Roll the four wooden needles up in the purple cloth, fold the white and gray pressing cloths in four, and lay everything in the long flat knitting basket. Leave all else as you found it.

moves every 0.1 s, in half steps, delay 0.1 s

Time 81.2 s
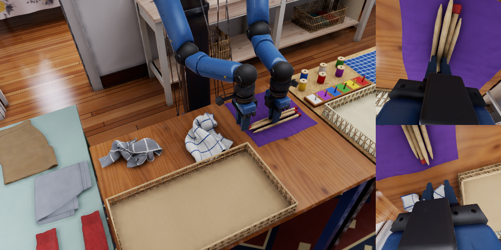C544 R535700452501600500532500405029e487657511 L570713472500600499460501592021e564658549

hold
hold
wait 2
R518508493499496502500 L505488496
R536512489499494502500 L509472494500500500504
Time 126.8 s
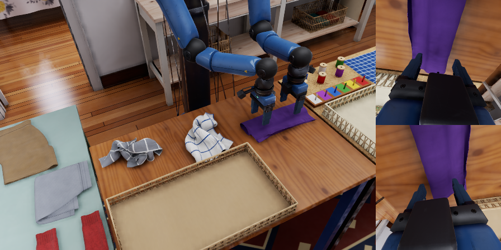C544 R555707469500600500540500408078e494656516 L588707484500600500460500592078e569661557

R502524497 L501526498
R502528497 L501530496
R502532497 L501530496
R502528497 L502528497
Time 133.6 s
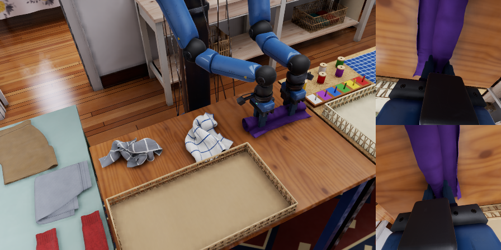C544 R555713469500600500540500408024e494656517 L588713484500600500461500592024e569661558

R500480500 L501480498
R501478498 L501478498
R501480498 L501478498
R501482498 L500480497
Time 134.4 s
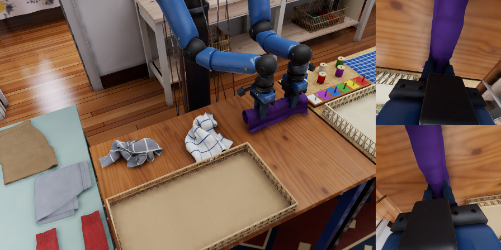C544 R555703470500600500540500408024e494656516 L588703484500600500461500592024e569661557

R504492495 L502492494
hold
hold
hold
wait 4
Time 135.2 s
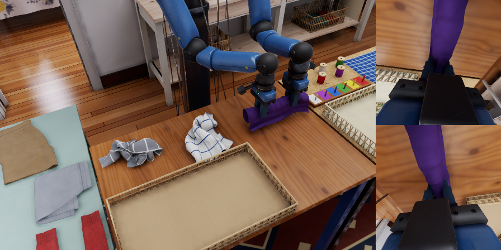C544 R555702469500600500540500408024e495656516 L588702484500600500461500592024e569661556

hold
hold
hold
hold
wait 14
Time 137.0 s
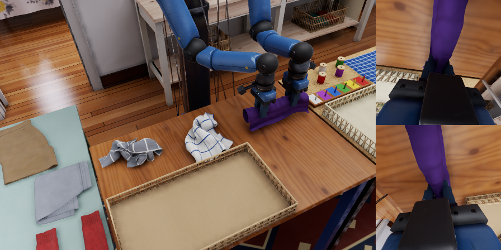C544 R555702469500600500540500408024e495656516 L588702484500600500461500592024e569661556

hold
hold
hold
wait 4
R502512497504500501500 L502512497502498501500
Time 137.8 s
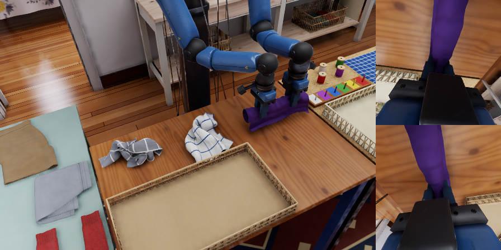C544 R555702469500600500540500408024e495656516 L588702484500600500461500592024e569661556

R504522495506500502500 L502522494506498502500
R504524491505500504500 L504524491506500502500
R506522489506500502500 L505522486506500502500
R507520488 L506520485
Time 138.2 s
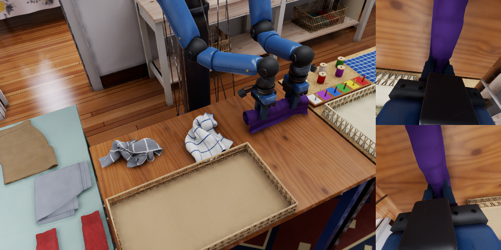C544 R556705468498600504540504408024e497654514 L589705483498600504461496592024e570660553

R507520483502500501500 L507520483
R509518482 L509518482
R510518480 L508518479
R511518478 L511516476
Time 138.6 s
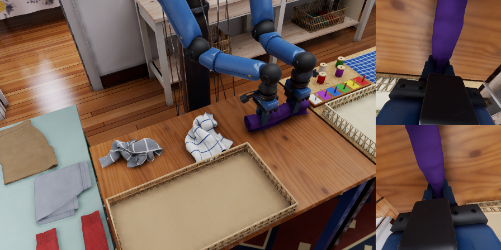C544 R557709465498600505540506408024e499652511 L590709479498600505461494592024e571658550

R511516476 L511516476
R511516476498500499500 L511516476497498500500
R512516477496500499500 L511516476496498499500
R511514478496500499500 L511514478497498498500
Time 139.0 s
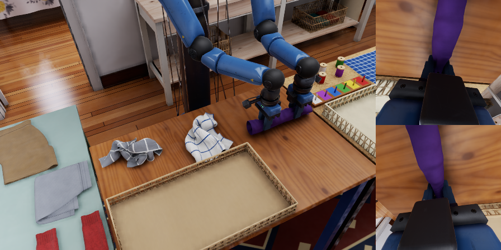C544 R559712461498600504540505408024e501650508 L592712475498600504461495592024e572656546

R511514478494500498500 L509512477497498498500
R511514476 L511512476495500496500
R512514474497500498500 L511512476494500498500
R512512474 L512512474
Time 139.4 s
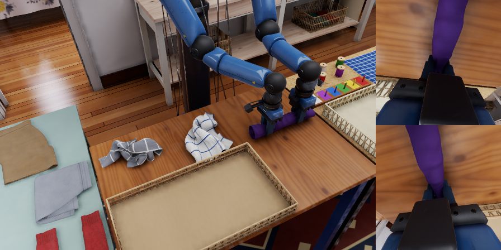C544 R561714456500600501540501408024e503647505 L594714471500600501461499592024e573655544

R512512474 L512512474500498500500
R513512472 L512510474
R515512474 L512510474
R509510482 L507508483
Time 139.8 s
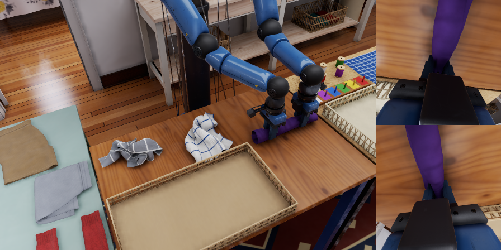C544 R563715451500600501540500408024e507643501 L596715466500600500461500592024e575652539

R504508491 L503506492
hold
L501504496
hold
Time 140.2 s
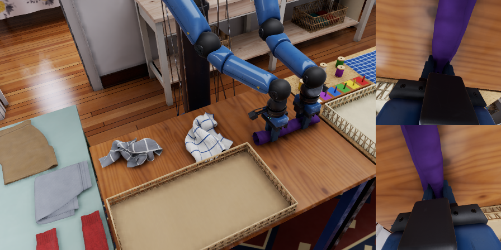C544 R563715450500600500540500408024e507642500 L597716465500600500460500592024e575652538

hold
hold
hold
hold
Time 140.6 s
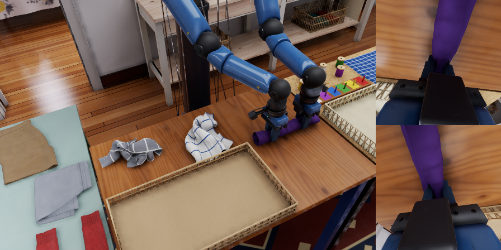C544 R563716450500600500540500408024e507642500 L596716465500600500460500592024e575652538

hold
hold
hold
hold
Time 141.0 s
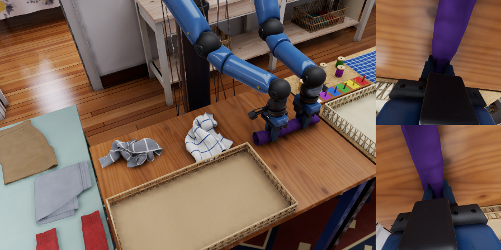C544 R563716450500600500540500408024e507642500 L596716465500600500460500592024e575652538

hold
hold
hold
hold
L502506497500500500509
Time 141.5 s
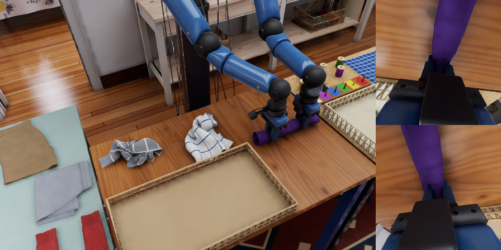C544 R563715450500600500540500408024e507642500 L596715465500600500461500592024e575652538

R504508498499500502510 L502508497500500500510
R504508498499500502507 L502506497500498500506
hold
hold
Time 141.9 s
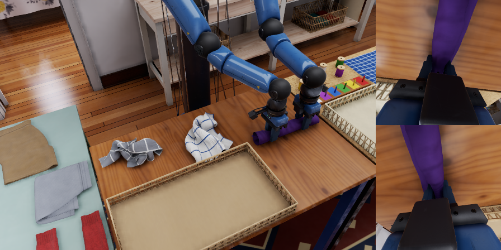C544 R563716451500600500540500408032e507643501 L597716465500600500460500592034e575652539

R505506494500500500497
R505506494500500500490
L501506496
R504506495501500498504
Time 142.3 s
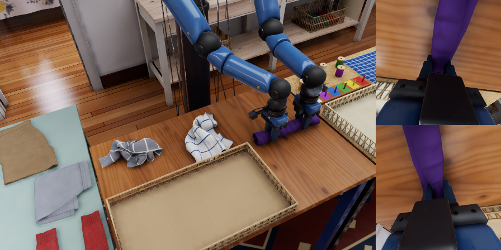C544 R563716450500600500540500408026e507642501 L597716465500600500460500592031e575652539

hold
hold
hold
hold
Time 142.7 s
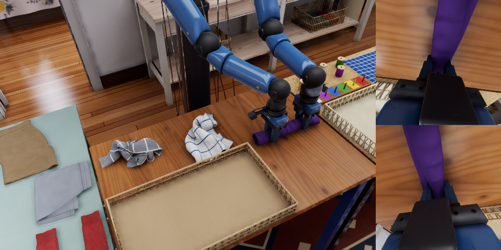C544 R563716450500600500540500408030e507643501 L597716465500600500460500592031e575652539

hold
hold
hold
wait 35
R504506495500500500507 L501504496500500500506
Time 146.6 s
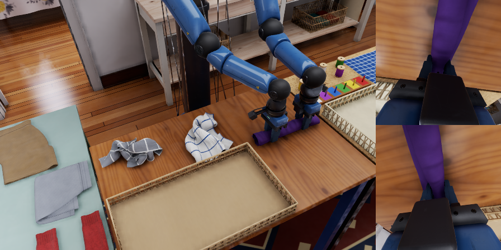C544 R563716450501600500540500408030e507643501 L597716465500600500460500592031e575652539

hold
R504504495
L501504496
hold
hold
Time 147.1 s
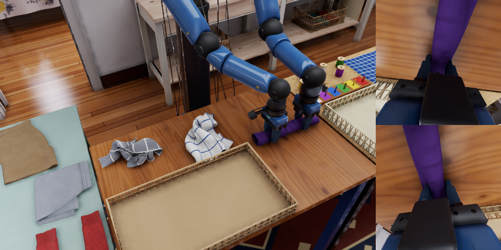C544 R563716450501600500540500408037e507643501 L596716465500600500460500592037e575652539

R505506496502500501506 L501506496502500501507
L501504496
R504504495500500500509 L504502495500500500509
R504502495 L502502497
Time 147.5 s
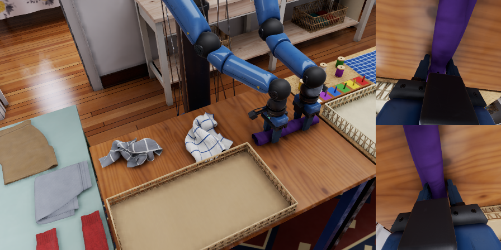C544 R563715450500600500540500408050e507643501 L596715465500600500460500592050e575652538

R504502495500500500509 L501502496500500500509
R504500495 L501498496
R502496497 L501494496
R502484497496500499500 L501486498497500498500
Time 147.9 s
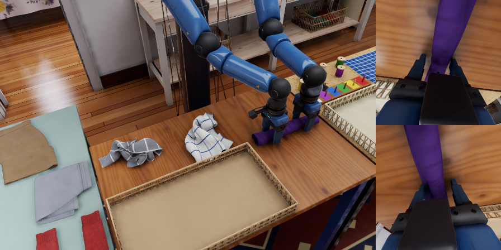C544 R563714450500600500540500408061e507643501 L596714465500600500460500592062e575652539

R503474500492500497504 L500474500492500497504
R500464503492500497500 L498462503492500497500
R498458506492500497500 L497458508492500497500
R497460510488500496500 L496460509489500494500
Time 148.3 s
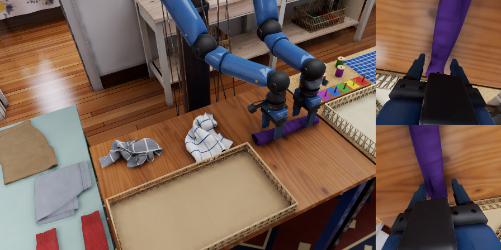C544 R563706451503600495540494408065e503648506 L596706466502600495460506591066e573655544

R495464514485500494500 L493464512486500492500
R492466521485500494500 L492466521485500494500
R491468526485500494500 L489470524485500494500
R495482516 L493484517
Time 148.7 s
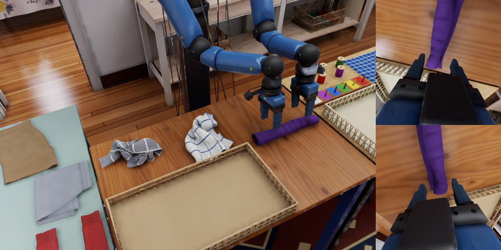C544 R561697456507598484539482410065e497654514 L594697470507598484461518590066e570660554

R499498504 L498498503
R504506495500500500500 L502506494500500500500
L502506494
hold
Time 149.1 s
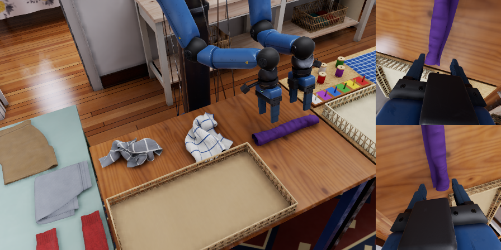C544 R560696458508598481539479410065e496655515 L593696472509598481461521590066e569660555

R497502500500502500497 L497504498500504500497
R470502510501514498500 L478504489501514498500
R444504518501524496500 L458504476502526497500
R435506521502528494500 L449502472504532495500
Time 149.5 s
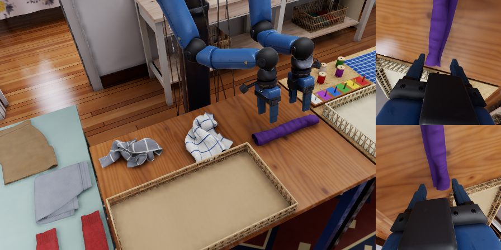C544 R556696459508598481532479408065e491658518 L590696471508598481468521592066e568660554

R435504521502530494500 L447502474504534495500
R437504521502532494494 L450504473504532495494
R442504522502532494491 L452504474504532495491
R446504520501530496500 L453504475504532495500
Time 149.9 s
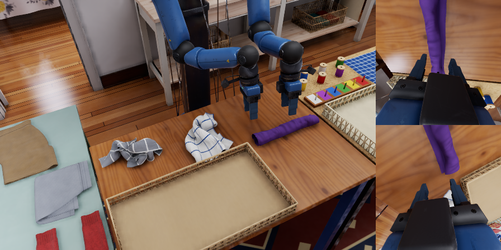C544 R541696465509597479509479403053e480663526 L578696465507598482493519598054e565658550

R446506520501530496500 L453504475502532497497
R451506519502530494500 L454504478502532497500
R454504518502530494494 L454504478504532495497
R458504516501530496500 L454504478504532495500
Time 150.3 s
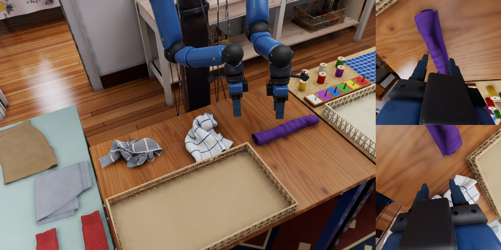C544 R530696469508597478485480403048e471665534 L568696461506598482518516597048e562657546

R464504515501530496500 L455504479502534497497
R469504515502530494500 L454504481502534497500
R472504514502530494495 L456504482504532495500
R475504514502530494500 L457506483504532495500
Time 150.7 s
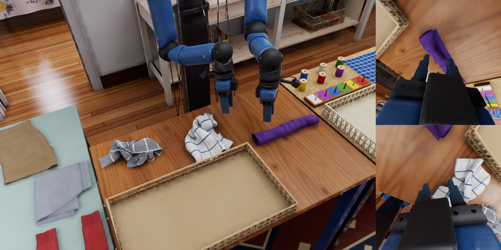C544 R521696473508597477462482409043e465666539 L557696457505598483543513589045e559655542

R479506512504530495500 L456504482501530496496
R479506512504530495500 L457506483501530496500
R480508513504530495496 L459508485502532494500
R482508511503530492500 L460510483502532494500
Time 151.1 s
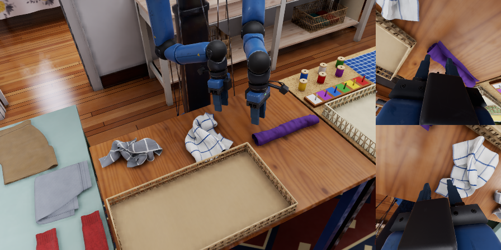C544 R516696477506597478441486421038e462666543 L548696454505598484563509577041e555653539

R483508510503530492500 L460512483501532496495
R484510511504530495500 L459512485501532496500
R486510509504530495496 L459512485501532496500
R487512510505530494500 L461514486504530495500
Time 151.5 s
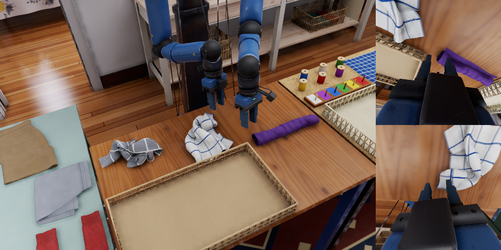C544 R512697480506597478423491436034e459666546 L539698451505598483581506559036e551651536

R488512509503530492500 L464516485504530495496
R490512507502528494500 L462516484501532496500
R492512507504528495495 L462516487501532496500
R495512506505530494500 L464516485501532496500
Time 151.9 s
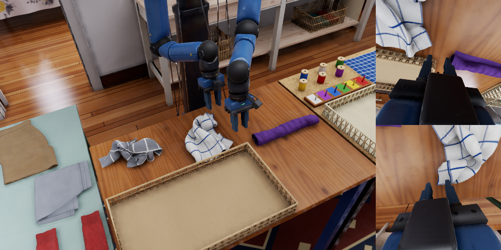C544 R509699482506598479411496455030e456665549 L530701449505598484593501537032e548648533

R496512505505528494500 L467516488501530496500
R499508502502516497500 L480512490501518498500
R501504498500506500500 L493506492501504498497
L501504496500500500497
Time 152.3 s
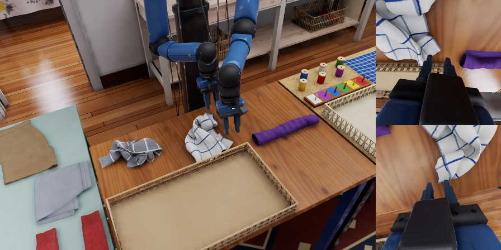C544 R509700483506598480404500470029e456665550 L524702447505599484598498521032e545646531

L500504497500500500497
R501504498 L501504498500500500497
L501504496500500500497
hold
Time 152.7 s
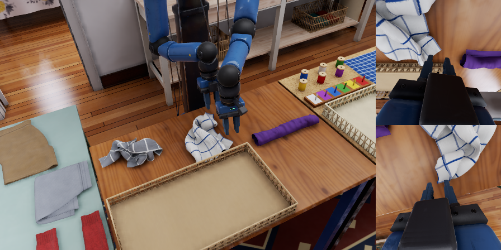C544 R509700483506598480404500471029e456665550 L525702448505598483598498521029e545646531

hold
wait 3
R500502497
hold
hold
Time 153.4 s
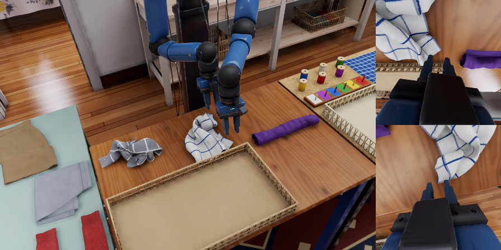C544 R508700483506598480404500471029e456665550 L525702447505598483598498521029e545646531

hold
R505518496503500500500 L501520496504500501500
R509534494504500501503 L500534493508502503500
R509538492506500502500 L502536491510504503500
R508534493506500502500 L502534491510504503500
